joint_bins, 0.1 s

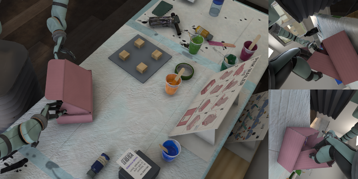R joints 56 75 -86 120 15 13 -37, 415 -130 113, 75 48 -45, -56 83 -4, 0, tips 13 42 102, 18 51 107, 0 48 106. L joints 73 71 -119 131 -75 -49 88, 368 110 137, 85 -42 -33, 38 91 -18, 48, tips 13 -15 104, 19 -79 105, 4 -73 107. Torso joints 248. Base. Camera 740 -641 1089, -6 57 -82, 98 17 5

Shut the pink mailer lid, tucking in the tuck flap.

128 128 128 128 128 128 128 0 128 128 128 128 128 128 128 128 128 120 123 131 124 121 117 144 91 128 128 128 128 131 128 128 130 128 128 128 128 128
